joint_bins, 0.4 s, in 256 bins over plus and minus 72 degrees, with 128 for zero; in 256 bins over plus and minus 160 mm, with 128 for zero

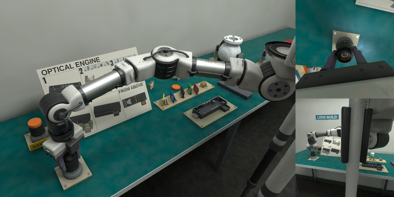R joints -20 94 -102 56 -80 83 73, 692 493 67, 0 0 -100, 4 -100 0, 50. Torso joints 611. Base. Camera 259 722 657, 43 -67 -60, -82 -57 5

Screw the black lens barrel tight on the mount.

128 129 125 128 131 127 203 108 128 128 128 128
